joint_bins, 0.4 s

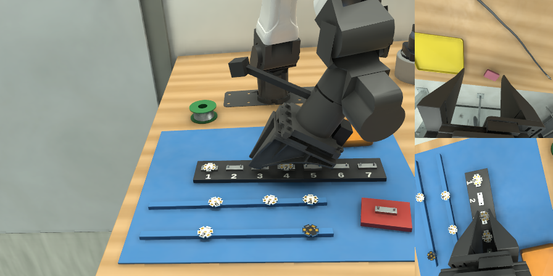R joints 19 14 122 57 118 -67, 319 -335 851, -4 -51 -86, -100 3 2, 19. L joints 1 23 75 80 89 -4, 398 297 948, 3 -1 -100, 8 100 -1, 75. Camera 885 -318 1240, -84 -13 -52, -9 99 -11

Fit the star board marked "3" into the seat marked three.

108 101 130 126 92 97 50 128 128 128 128 128 128 255
